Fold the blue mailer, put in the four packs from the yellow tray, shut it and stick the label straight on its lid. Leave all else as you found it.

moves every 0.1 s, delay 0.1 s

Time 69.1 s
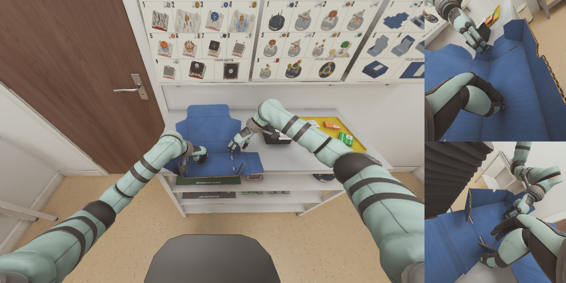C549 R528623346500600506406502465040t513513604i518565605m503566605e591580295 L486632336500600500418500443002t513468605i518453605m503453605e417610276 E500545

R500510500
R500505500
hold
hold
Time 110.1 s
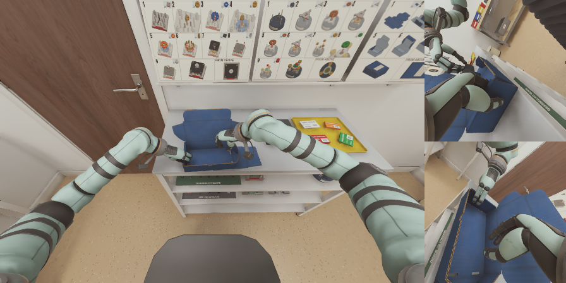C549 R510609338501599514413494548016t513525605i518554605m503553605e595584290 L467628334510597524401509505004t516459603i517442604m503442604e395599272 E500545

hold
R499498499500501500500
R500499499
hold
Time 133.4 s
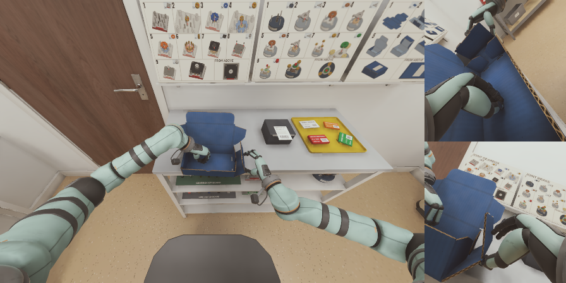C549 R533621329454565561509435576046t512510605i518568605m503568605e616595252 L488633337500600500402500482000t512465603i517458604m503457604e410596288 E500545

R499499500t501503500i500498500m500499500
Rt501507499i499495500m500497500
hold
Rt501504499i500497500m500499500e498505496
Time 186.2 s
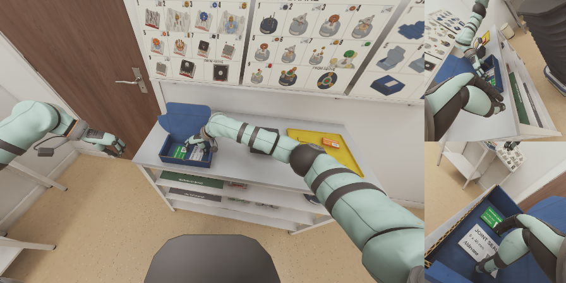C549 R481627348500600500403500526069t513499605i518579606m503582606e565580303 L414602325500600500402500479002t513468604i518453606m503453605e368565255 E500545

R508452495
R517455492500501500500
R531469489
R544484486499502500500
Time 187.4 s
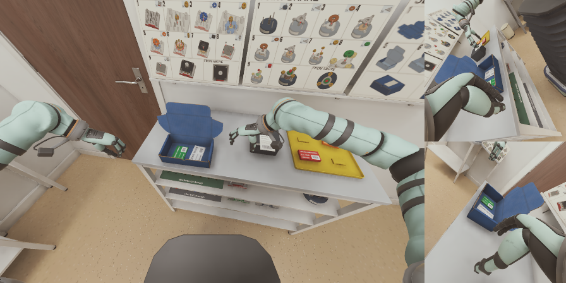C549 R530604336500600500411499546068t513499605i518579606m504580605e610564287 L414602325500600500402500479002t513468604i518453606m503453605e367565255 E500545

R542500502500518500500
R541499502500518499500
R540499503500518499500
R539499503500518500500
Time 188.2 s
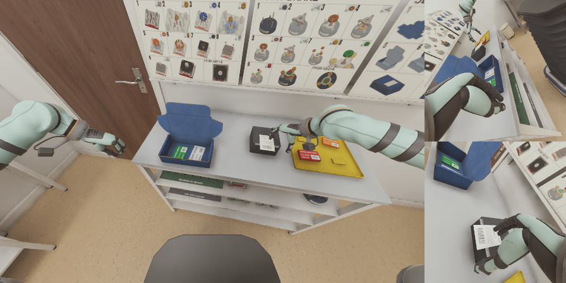C549 R567604339500600500450500587068t513499605i518579606m504580605e627554265 L414602325500600500402500479002t513468604i518453606m503453605e367565255 E500545

R539499503500518500500
R540499503500518499500
R540499503500518499500
R539499502500518500500
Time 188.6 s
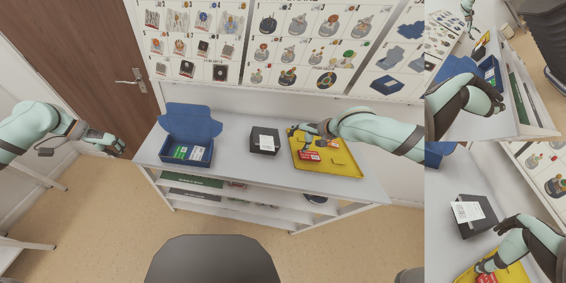C549 R584605341500600500476500597068t513499605i518579606m504580605e630548258 L414602325500600500402500479002t513468604i518453606m503453605e367565255 E500545

R539499503500518500500
R539502503500518499500
R536512502500516499500
R531523501500514500500
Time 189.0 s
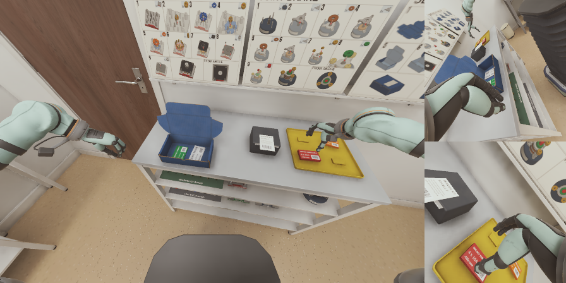C549 R602606342500600500503500600068t513499605i518579606m504580605e631545253 L414602325500600500402500479002t513468604i518453606m503453605e367565255 E500545

R519529501500509499500
R506528500
R500516499
R499504499501500500500
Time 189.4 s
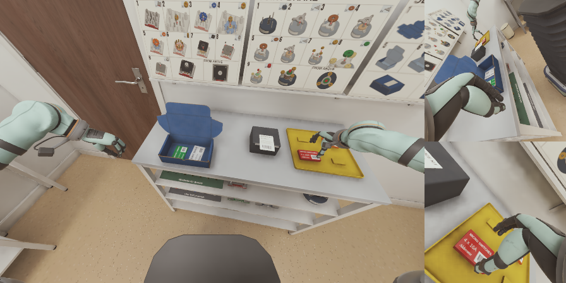C549 R609618343500600499514501599068t513499605i518579606m504580605e631551254 L414602325500600500402500479002t513468604i518453606m503453605e367565255 E500545

hold
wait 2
R500499499
hold
R499499499
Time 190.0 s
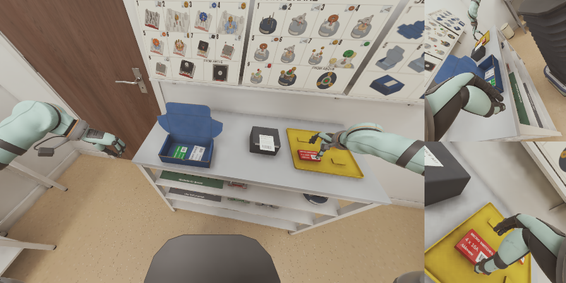C549 R609619343500600500514500599068t513499605i518579606m504580605e631552254 L414602325500600500402500479002t513468604i518453606m503453605e367565255 E500545

hold
hold
hold
R500505499t500498500i500502500m500502500
R500512500
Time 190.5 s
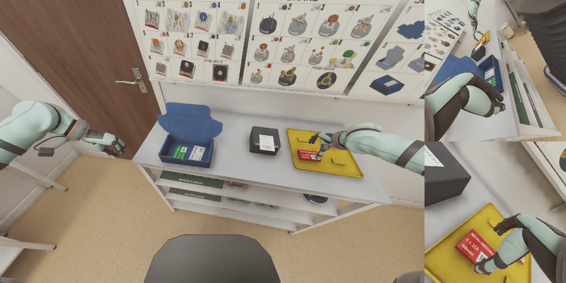C549 R608619343500600500514500599068t513499605i518579606m504580605e631552254 L414602325500600500402500479002t513468604i518453606m503453605e367565255 E500545

R501517500i500501500
R501518500
R500515499
R500512499
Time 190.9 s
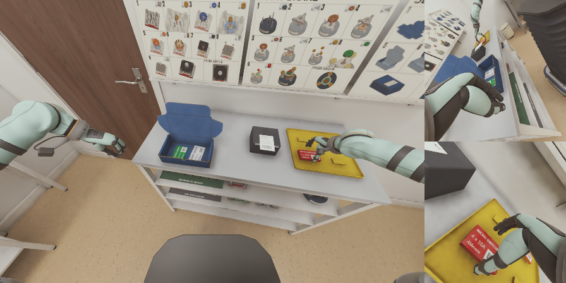C549 R608626343500600500514500599071t513497605i518581605m504581605e630557255 L414602325500600500402500479002t513468604i518453606m503453605e367565255 E500545

R500508499
R500505499
R500502499
R500500499
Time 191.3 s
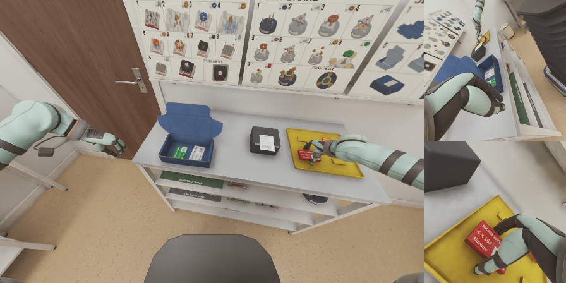C549 R609631343500600500514500599071t513497605i518581605m504581605e630560255 L414602325500600500402500479002t513468604i518453606m503453605e367565255 E500545

hold
hold
Rt500502500i500498500m500497500
Rt500507500i500492500m500491500
Rt500511500i500489500m500488500
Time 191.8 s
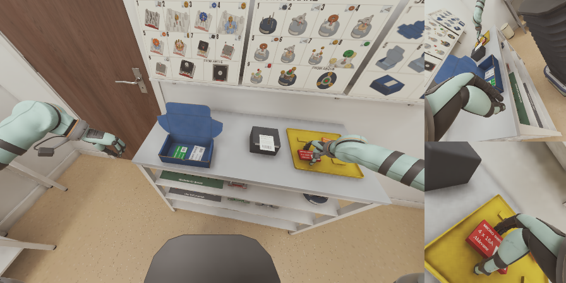C549 R609631343500600500514500599069t513499605i518580606m504580605e630560255 L414602325500600500402500479002t513468604i518453606m503453605e367565255 E500545

Rt499510500i500489500m500488500
Rt499510500i500495500m500495500
Rt500503500i500496500m500495500
Rt500500499i500499500m500499500
Rt501505499i500495499m500497499
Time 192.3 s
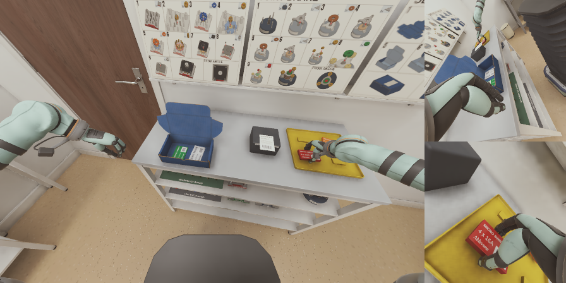C549 R609631343500600500514500599048t513509605i518569606m504569605e630560255 L414602325500600500402500479002t513468604i518453606m503453605e367565255 E500545

Rt501512499i500493499m500496499
Rt501513499i500493499
Rt501515499i500491499m500494499
Rm500493499
hold
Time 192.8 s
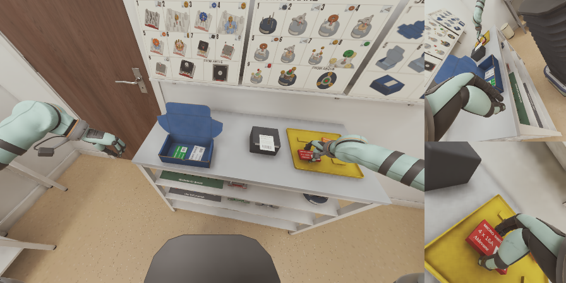C549 R609631343500600500514500599045t513509604i518567605m504567605e630560255 L414602325500600500402500479002t513468604i518453606m503453605e367565255 E500545

hold
R500493499
R500485499
R500473499
R499462499
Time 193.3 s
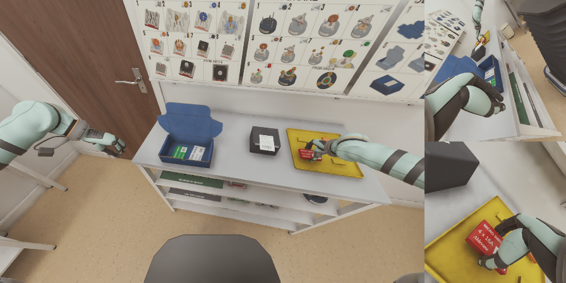C549 R609629343500600500514500599045t513509605i518567605m503567605e630558255 L414602325500600500402500479002t513468604i518453606m503453605e367565255 E500545

R495455498499498500500
R490454498499496500500
R478464497500490500500
R467477496500485500500
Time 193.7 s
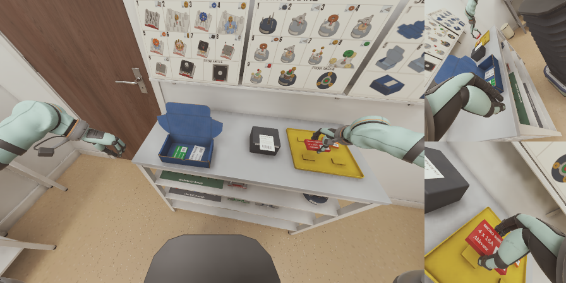C549 R606610343500600500511500599045t513509605i518567605m503567605e631547253 L414602325500600500402500479002t513468604i518453606m503453605e367565255 E500545

R462488496500483501500
R461495496500482501500
R462497495500482500500
R462498495500483500500
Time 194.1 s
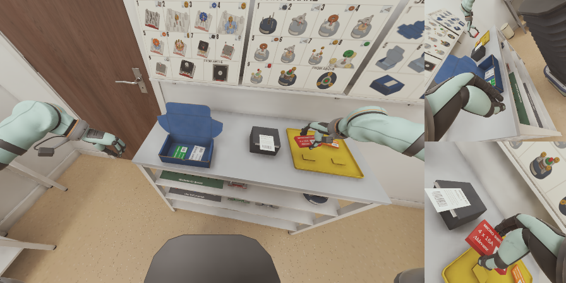C549 R591604342500600500486500599045t513509605i518567605m503567605e630547255 L414602325500600500402500479002t513468604i518453606m503453605e367565255 E500545

R462499495500483501500
R462499495500482501500
R462499495500482500500
R462498495500483500500t500515498
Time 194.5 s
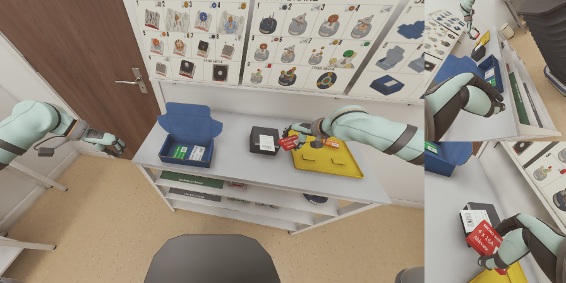C549 R573604340500600500460500592045t513509605i518567605m503567605e629552261 L414602325500600500402500479002t513468604i518453606m503453605e367565255 E500545

R462498495499483501500
R462498495500483501500
R463499495500482501500
R462499495500482500500
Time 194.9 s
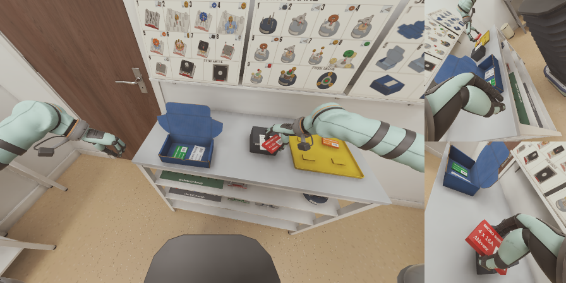C549 R556604338500600500437500578045t513509604i518567605m503567605e624557270 L414602325500600500402500479002t513468604i518453606m503453605e367565255 E500545

R462498495500483500500
R462498495500483501500
R461499496500483501500
R459499497500483500500
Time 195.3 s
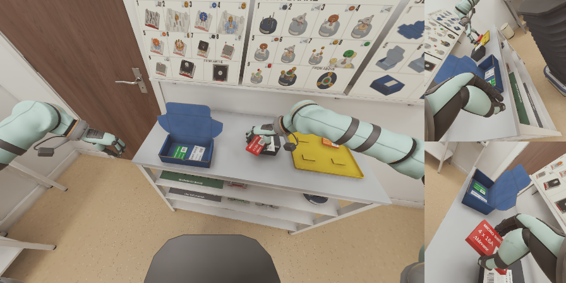C549 R539604337500600500418500558045t513509604i518567605m503567605e617562280 L414602325500600500402500479002t513468604i518453606m503453605e367565255 E500545

R456499499500484500500
R452499501500486501500
R451499504501490501500
R451499507501494500500
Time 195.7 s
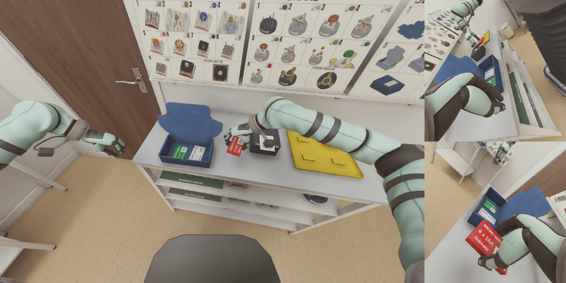C549 R519605337500600499407501536045t513509604i518567605m503567605e603566293 L414602325500600500402500479002t513468604i518453606m503453605e367565255 E500545

R452499509500497500500
R453500511501498501500
R453501512501499501500
R453500511501499501500
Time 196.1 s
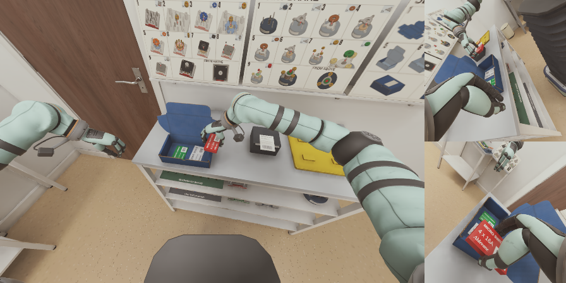C549 R497605341501600499404501529045t513509604i518567605m503567605e584568303 L414602325500600500402500479002t513468604i518453606m503453605e368565255 E500545

R453500511
R453501512501499501500
R455504511
R460509510501500501500
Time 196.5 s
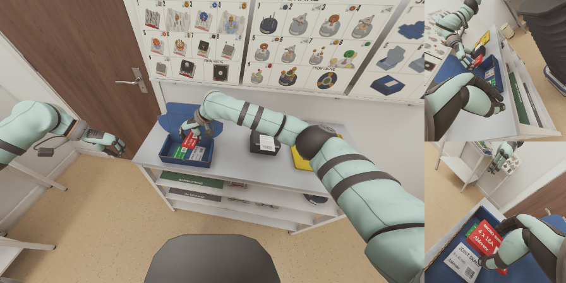C549 R475606347501600499403501526045t513509604i518567605m503567605e562567308 L414602325500600500402500479002t513468604i518453606m503453605e368565255 E500545

R473519508
R486530505
R496534503
R502534502
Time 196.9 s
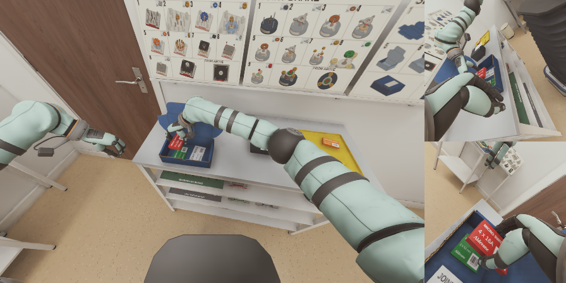C549 R462616350500600499403501525045t513509604i518567605m503567605e546570306 L414602325500600500402500479002t513468604i518453606m503453605e368565255 E500545

R503527501501500500500
R501519499
R501513499
R501507499
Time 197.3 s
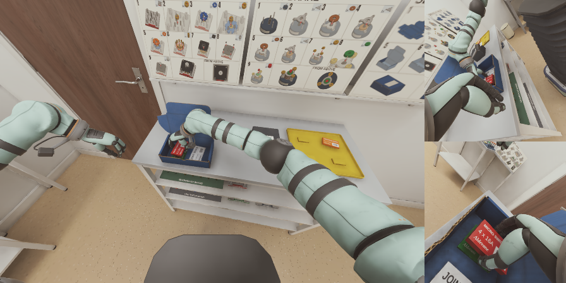C549 R462629351500600499403501525045t513509604i518567605m503567605e542576303 L414602325500600500402500479002t513468604i518453606m503453605e368565255 E500545

R502502499
hold
hold
hold
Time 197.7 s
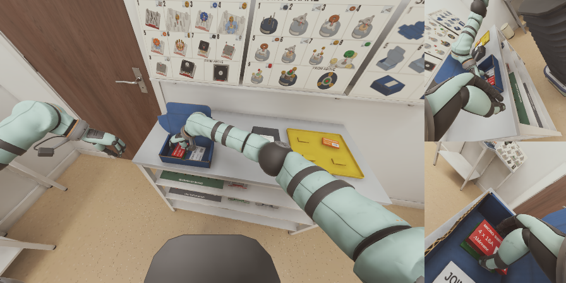C549 R462631351500600500403500525045t513509604i518567605m503567605e542577303 L414602325500600500402500479002t513468604i518453606m503453605e368565255 E500545

Rt500507500i500496500m500497500
Rt500501500i500499500m500499500
Rt500499500i500501500m500501500
Rt500499500i500502500m500502500
Rt500499500i500503500m500503500
R501499499t500498500i500503500m500504500
Rt500493500i500508500m500510500
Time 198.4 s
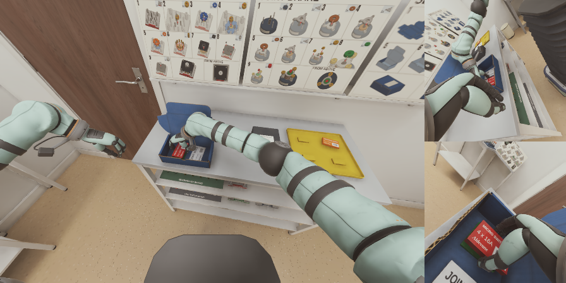C549 R462631351500600500403500525050t513506605i518569605m503568605e542577303 L414602325500600500402500479002t513468604i518453606m503453605e368565255 E500545

Rt500495500m500512500
Rm500508500
Rm500502500
R501498498m500498500
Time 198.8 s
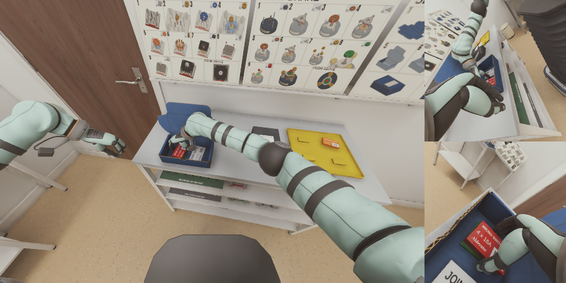C549 R462631351500600500403500525064t513501605i518576605m503579605e542578303 L414602325500600500402500479002t513468604i518453606m503453605e368565255 E500545

hold
R501494498
R501488499
R502476499
R501461498
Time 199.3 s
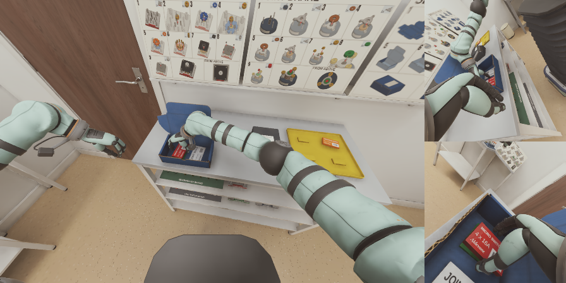C549 R462629351500600500403500526063t513501605i518577605m503577605e542577303 L414602325500600500402500479002t513468604i518453606m503453605e368565255 E500545

R506454496
R515454493
R528465490500501500500
R541481488e546494504
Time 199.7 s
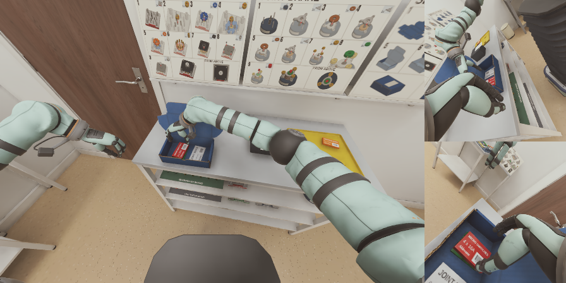C549 R465611350500600500403500526063t513501605i518577605m503577605e550569307 L414602325500600500402500479002t513468604i518453606m503453605e368565255 E500545

R549492487499501500500
R552496487499502500500
R551497486499502500500
R551498486
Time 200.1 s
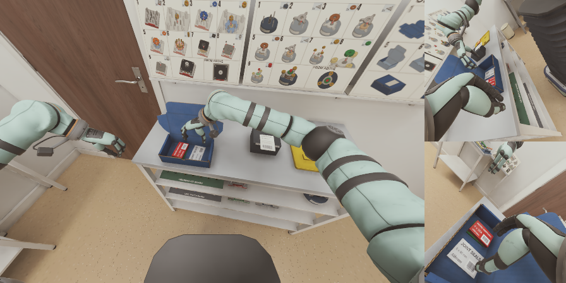C549 R484605345500600501404499528063t513501605i518577605m503577605e572568307 L414601325500600500402500479002t513468604i518453606m503453605e368565254 E500545

R551498486498501500500
R551498487499502500500
R552498489499504499500
R553498492499506499500
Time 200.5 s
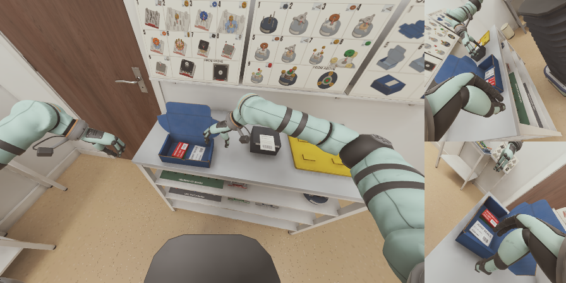C549 R506604339499600501405499531063t513501605i518577605m503577605e593568299 L414601325500600500402500479002t513468604i518453606m503453605e367565254 E500545

R553498496499509500500
R553499501499512500500
R551499505499515500500
R548500507499517499500
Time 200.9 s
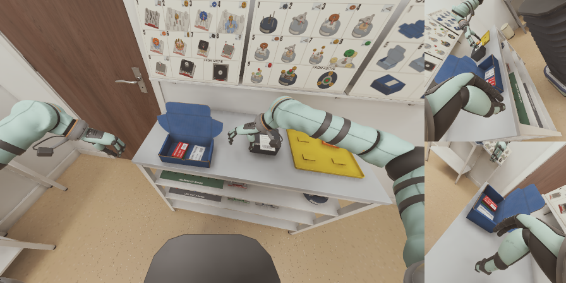C549 R529604337499600501410499544063t513501605i518577605m503577605e611564287 L414601325500600500402500479002t513468604i518453606m503453605e367565255 E500545

R546500509500518499500
R546499510500518500500
R546499509500518500500
R546500509500518499500
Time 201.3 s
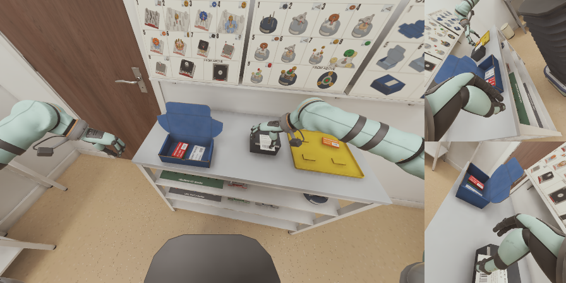C549 R550604341499600500425500566063t513501605i518577605m503577605e621559275 L414601325500600500402500479002t513468604i518453606m503453605e367565255 E500545

R546499509500518499500
R545499509500518500500
R545499509500518500500
R545499510500518499500
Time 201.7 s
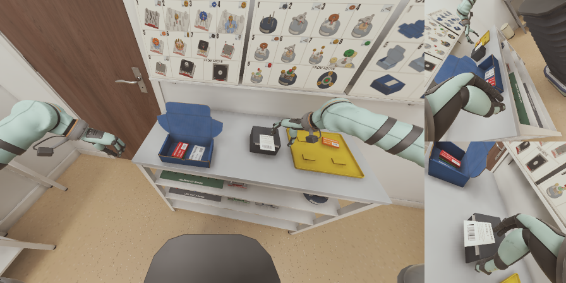C549 R570604346499600500446500584063t513501605i518577605m503577605e626555267 L414601325500600500402500479002t513468604i518453606m503453605e367565255 E500545

R545499510500518499500
R545499509500517500500
R545498509501517500500
R545498509501518499500
